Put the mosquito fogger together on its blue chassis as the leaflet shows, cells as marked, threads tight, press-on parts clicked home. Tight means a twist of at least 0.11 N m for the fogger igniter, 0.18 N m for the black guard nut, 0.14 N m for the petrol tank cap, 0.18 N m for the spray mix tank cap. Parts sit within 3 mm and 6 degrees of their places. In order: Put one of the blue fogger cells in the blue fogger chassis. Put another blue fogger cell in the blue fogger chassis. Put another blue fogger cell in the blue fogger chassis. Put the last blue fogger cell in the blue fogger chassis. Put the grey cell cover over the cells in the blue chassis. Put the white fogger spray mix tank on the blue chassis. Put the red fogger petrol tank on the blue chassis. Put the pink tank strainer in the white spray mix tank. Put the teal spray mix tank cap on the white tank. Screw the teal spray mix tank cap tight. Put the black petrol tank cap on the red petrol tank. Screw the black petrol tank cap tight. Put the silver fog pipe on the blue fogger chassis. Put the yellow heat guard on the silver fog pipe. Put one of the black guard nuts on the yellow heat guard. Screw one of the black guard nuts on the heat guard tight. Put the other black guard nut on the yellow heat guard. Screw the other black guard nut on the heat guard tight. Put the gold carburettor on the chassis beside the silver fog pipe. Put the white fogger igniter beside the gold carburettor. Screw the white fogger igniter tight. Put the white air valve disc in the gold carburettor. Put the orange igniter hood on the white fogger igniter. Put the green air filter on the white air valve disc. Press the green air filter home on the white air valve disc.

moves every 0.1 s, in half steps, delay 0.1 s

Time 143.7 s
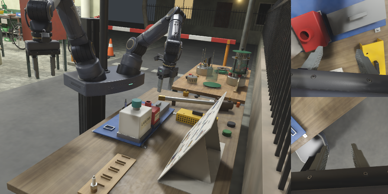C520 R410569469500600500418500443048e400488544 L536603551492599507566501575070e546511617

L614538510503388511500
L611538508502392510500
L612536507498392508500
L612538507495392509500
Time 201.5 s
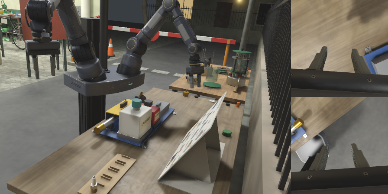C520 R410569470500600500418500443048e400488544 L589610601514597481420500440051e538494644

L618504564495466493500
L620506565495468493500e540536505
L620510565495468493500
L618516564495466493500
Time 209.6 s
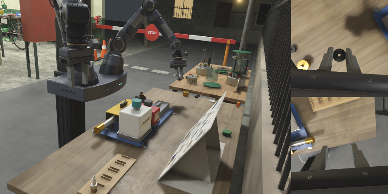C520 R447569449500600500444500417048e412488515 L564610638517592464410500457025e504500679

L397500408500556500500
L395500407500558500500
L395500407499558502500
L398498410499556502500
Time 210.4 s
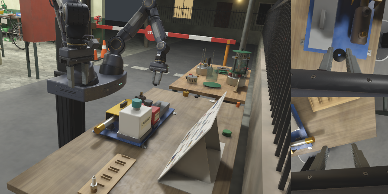C520 R447569448500600500444500417048e412488515 L520610599484592463408500539025e507498669

L399500413500556500500
L399498413500556500500
L397498412500558500500
L400498416497556501500
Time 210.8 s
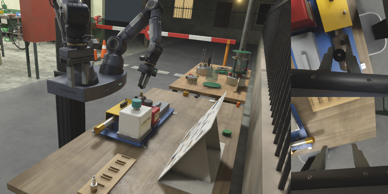C520 R447569448500600500444500417048e412488515 L499610580470592473432499573025e514500653

L406498421497554501500
L428502440499540502500
L450506458500528500500
L476504481498514499500
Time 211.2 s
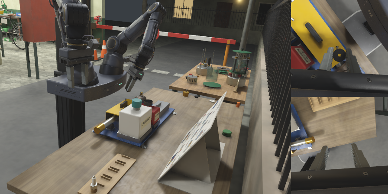C520 R447569448500600500444500417048e412488515 L482611566463591484459499591025e517505633

hold
hold
L498498504
L499502502
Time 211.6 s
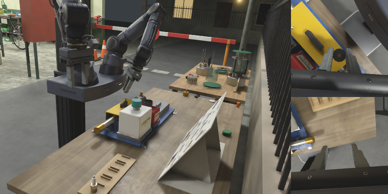C520 R447569448500600500444500417048e412488515 L479611563462591486465500594025e517507629

L501518503
L502534505
L499538506
L500532504
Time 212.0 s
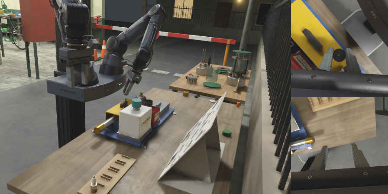C520 R447569448500600500444500417048e412488515 L480616564462591486465499594025e519509627

L500524504
L501518503
L498510504
L499502502
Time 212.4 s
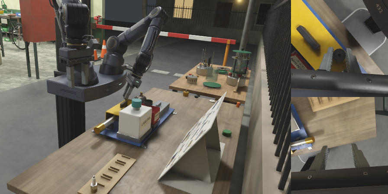C520 R447569448500600500444500417048e412488515 L480621564462591486465500594025e520512624

hold
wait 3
L500500504
hold
hold
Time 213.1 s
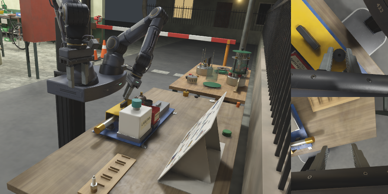C520 R447569448500600500444500417048e412488515 L480621564462591486465500594025e520512624

L500498504
hold
L500500504
L500508504
L500518504
L500514504
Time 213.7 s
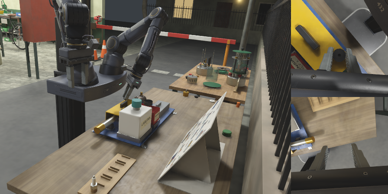C520 R447569448500600500444500417048e412488515 L480622564462591486464500593025e521512624

hold
hold
L502500505500500500516
hold
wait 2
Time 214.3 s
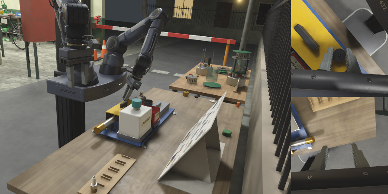C520 R447569448500600500444500417048e412488515 L480624564462591486464500593025e521514623

hold
hold
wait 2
L500502504508500480500
L503504506517500459500
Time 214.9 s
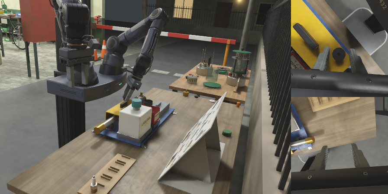C520 R447569448500600500444500417048e412488515 L480624564463592486464499593041e521514623

L503502504521500448500
L505500503520492449500
L505498503515452467500e383460439
L503498504507408486500
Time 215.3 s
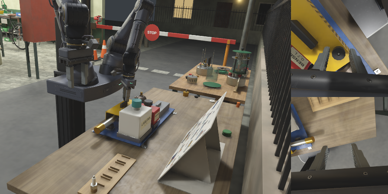C520 R446569448500600500444500417048e412488515 L481625565494600498462499593041e498501607

L501498503502384496500
L499498502500380500500
L499498502500382500500
L499500502500380500500
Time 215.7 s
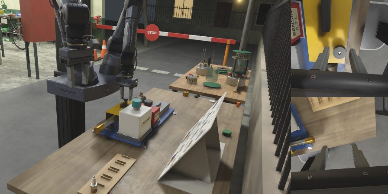C520 R447569448500600500444500417048e412488515 L481624565500600500409500542041e483496601

L499500502500382500500
L498500504500382500500
L499498502500380500500
L499498502500384500500
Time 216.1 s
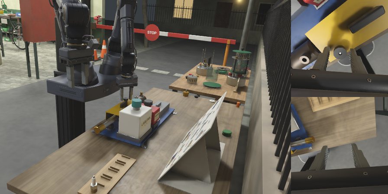C520 R447569448500600500444500417048e412488515 L481625565500600500415500447041e474495598

L499498502500384500500
L500500504501384498500
L498500504501382498500
L499498502500382500500
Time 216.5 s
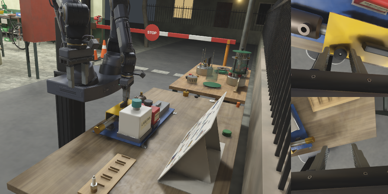C520 R447569448500600500444500417048e412488515 L481624565500600500475500403041e464496595

L499498502498384499500
L499500502498382499500
L498500504500384500500
L501498503500384500500
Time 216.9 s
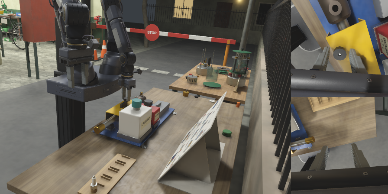C520 R447569448500600500444500417048e412488515 L481625565500600500566500425041e453498592

L499498502500380500500
L498500504500382500500
L498500504500382500500
L499500502501380498500e440536485
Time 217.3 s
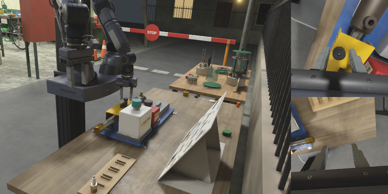C520 R447569448500600500444500417048e412488515 L481624565499600500600501503041e442503589

L499500502501382498500
L499498502498390499491
L500498504498430499500
hold
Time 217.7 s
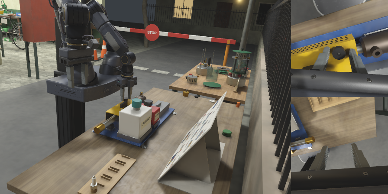C520 R447569448500600500444500417048e412488515 L481624565500600500567500575041e431510586

L501500503500496500491
L499500502500502500491
L502500505500502500491
hold
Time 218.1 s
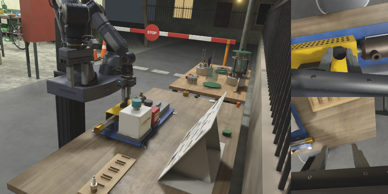C520 R447569448500600500444500417048e412488515 L481624564500600500563500578027e430510586

hold
L502500505501508498491
L502500505501546498500e511494501
L502502505500590500500
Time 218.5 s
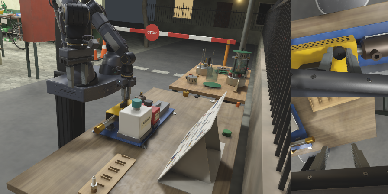C520 R447569448500600500444500417048e412488515 L481624564500600500564500577027e430510586

L502502505500612500500
L502502505501618498500
L502502505501616498500
L502502505500614500500
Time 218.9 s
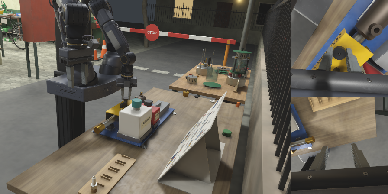C520 R447569448500600500444500417048e412488515 L481624564500600500599500514027e438504588

L500502504500616500500e546482511
L500502504500618500500
L500502504500618500500
L500502504500616500500
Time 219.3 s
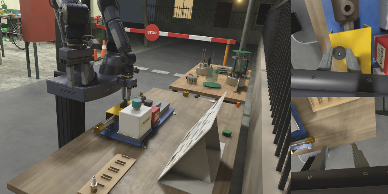C520 R447569448500600500444500417048e412488515 L481624564500600500577500437027e449500591

L500502504500616500500
L500502504500618500500
L499502506500618500500
L499502506500616500500
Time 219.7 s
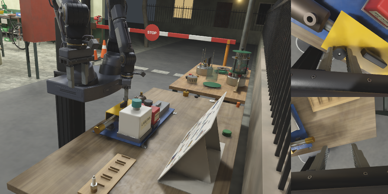C520 R447569448500600500444500417048e412488515 L481624564500600500494500400027e459497594

L499502506500616500500
L499502506500616500500
L499502506500618500500
L499502506500616500500
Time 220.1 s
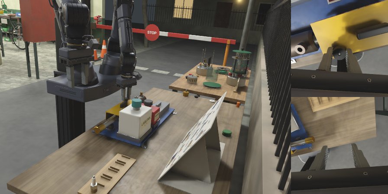C520 R447569448500600500444500417048e412488515 L481625564500600500429500429027e469496597

L499502506500616500500
L499502506500616500500
L501502507500618500500
L501502507502616501500
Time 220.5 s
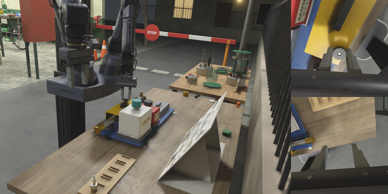C520 R447569448500600500444500417048e412488515 L481625564500600500400500506027e479496600

L501502507502618501500
L501502507500618500500
L501502507500618500500
L501502507502614501500e545518510
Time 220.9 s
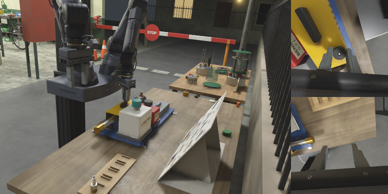C520 R447569448500600500444500417048e412488515 L481625564500600500446500584027e489498603

L502502505500616500500
L502502505500618500500
L502502505500618500500
L502502505500616500500
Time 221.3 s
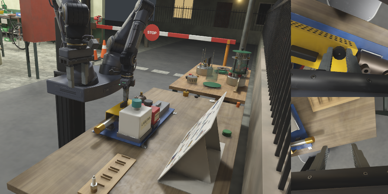C520 R447569448500600500444500417048e412488515 L481625564500600500526500597027e498502606

L502502505500616500500
L500502504500618500500
L500502504500618500500
L500502504500616500500
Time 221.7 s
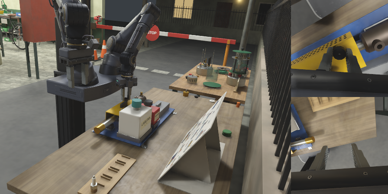C520 R447569448500600500444500417048e412488515 L481625565500600500589500545027e507507609

L500502504500614500500
L500502504500608500500
L500502504500572500500
hold
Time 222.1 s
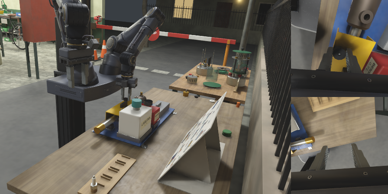C520 R447569448500600500444500417048e412488515 L481625565500600500595500469027e514513611

L500502504500506500500
hold
L500502504500502500514
hold
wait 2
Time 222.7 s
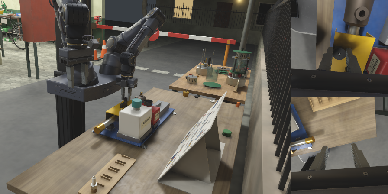C520 R447569448500600500444500417048e412488515 L481625565500600500593500464027e515513611

hold
hold
L498498499498492499500
L499496502498452499500
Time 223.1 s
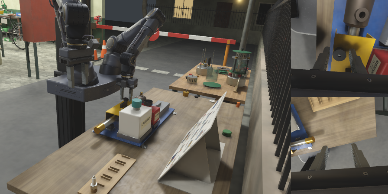C520 R447569448500600500444500417048e412488515 L481625565500600501593500464041e516514611

L499494502500410500500
L499496502500390500500
L499498502500384500500
L499498502500384500500e459470488
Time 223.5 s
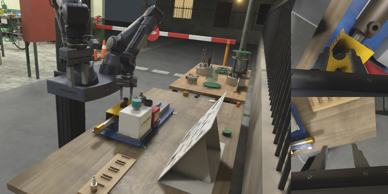C520 R447569448500600500444500417048e412488515 L481625565500600500599500517041e511510610

L499498502500384500500
L499498502500384500500
L498500504500384500500
L498500504500384500500
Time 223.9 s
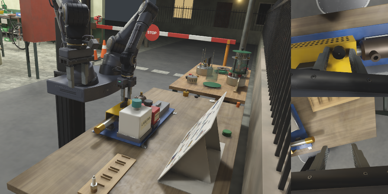C520 R447569448500600500444500417048e412488515 L481624565500600500552500585041e503504608

L499498502501386498500
L499498502501384498500
L499498502500384500500
L500500504500386500500
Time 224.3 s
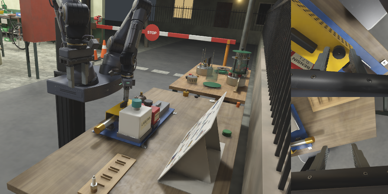C520 R447569448500600500444500417048e412488515 L481624565500600500469500595041e493499604

L501500503500386500500
L499498502500386500500
L499498502500386500500
L498500504500384500500
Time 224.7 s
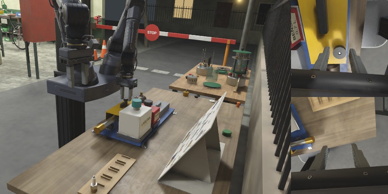C520 R447569448500600500444500417048e412488515 L481625565500600500409500541041e484497602

L498500504500386500500
L501498503501384498500e447496481
L499498502501382498500
L499500502500384500500
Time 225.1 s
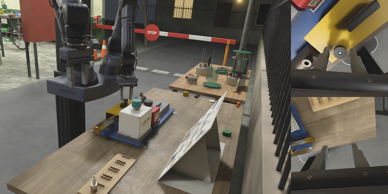C520 R447569448500600500444500417048e412488515 L481624565500600500410500457041e474496598

L499500502500384500500
L500498504500386500500
L498498504498386499500
L498500504498386499500
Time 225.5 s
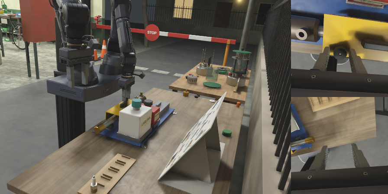C520 R447569448500600500444500417048e412488515 L481624565500600501473500404041e464496595

L499500502500386500500
L499500502500388500500
L499498502500386500500
L498498504500384500500
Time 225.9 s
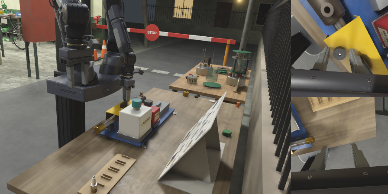C520 R447569448500600500444500417048e412488515 L481625565500600500545500411041e454498592

L499500502500386500500
L499500502500386500500e441528483
L499498502500396500491
L498498504501432498500
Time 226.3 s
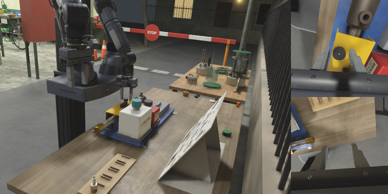C520 R447569448500600500444500417048e412488515 L481625565499600500599501485041e443503589

L500500504501474498500
L501500503498496499491
hold
L501500503500502500491
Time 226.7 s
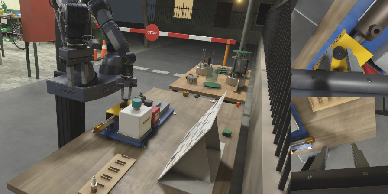C520 R447569448500600500444500417048e412488515 L481624565500600500599500516027e438505588

hold
hold
L501500503500508500500
L501500503500548500500
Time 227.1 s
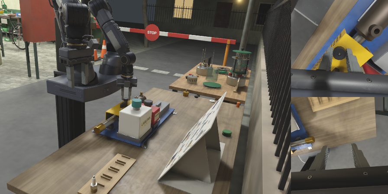C520 R447569448500600500444500417048e412488515 L481624565500600500599500516027e438505588

L501500503500590500500
L501500503500610500500
L501500503500614500500
L501500503500616500500
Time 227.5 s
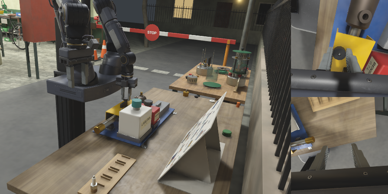C520 R447569448500600500444500417048e412488515 L481624565500600500596500473027e445501590

L498500504500614500500
L498500504500614500500
L498500504499614502500
L497500505499614502500
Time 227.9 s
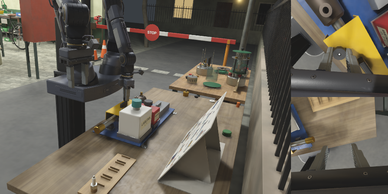C520 R447569448500600500444500417048e412488515 L481625564500600500533500406027e456497593

L497500505500616500500
L497500505500614500500
L497500505502616501500
L498500508502616501500
